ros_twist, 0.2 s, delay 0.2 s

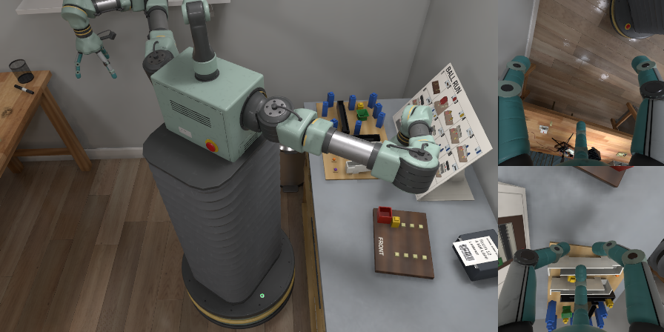R 318 -484 103, -6 12 -99, -28 95 13, 36, tips 0 -26 147, 23 13 146, -23 13 147. L 49 607 280, 0 0 -100, 0 -100 0, 142, tips 0 82 147, 71 -41 147, -71 -41 147. Base. Camera -608 -653 1170, 49 42 -77, 58 -81 -7

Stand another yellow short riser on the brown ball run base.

right_twist: {linear: {x: 0.191, y: 0.146, z: 0.006}, angular: {x: -0.09, y: -0.01, z: -0.15}}
right_gripper: {position: 0.036}
right_thumb: {thumb_x: 0.000, thumb_y: 0.000, thumb_z: 0.000}
right_index: {index_x: 0.000, index_y: 0.000, index_z: 0.000}
right_middle: {middle_x: 0.000, middle_y: 0.000, middle_z: 0.000}
left_twist: {linear: {x: 0.000, y: 0.000, z: 0.000}, angular: {x: 0.00, y: 0.00, z: 0.00}}
left_gripper: {position: 0.142}
left_thumb: {thumb_x: 0.000, thumb_y: 0.000, thumb_z: 0.000}
left_index: {index_x: 0.000, index_y: 0.000, index_z: 0.000}
left_middle: {middle_x: 0.000, middle_y: 0.000, middle_z: 0.000}
cmd_vel: {linear: {x: 0.000, y: 0.000}, angular: {z: 0.00}}
